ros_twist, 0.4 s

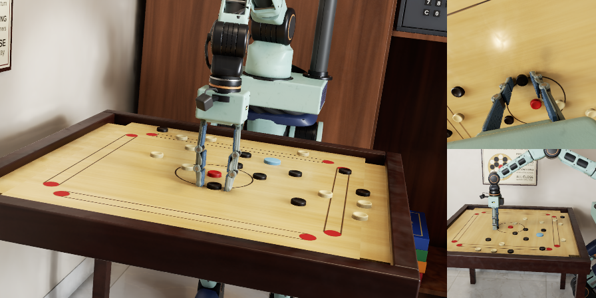R 671 8 23, 0 0 -100, 1 -100 0, 46. Base. Camera 1981 273 428, -95 -18 -25, -22 97 11

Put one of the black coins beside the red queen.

twist: {linear: {x: -0.003, y: 0.000, z: 0.000}, angular: {x: 0.00, y: 0.00, z: 0.00}}
gripper: {position: 0.026}
cmd_vel: {linear: {x: 0.000, y: 0.000}, angular: {z: 0.000}}
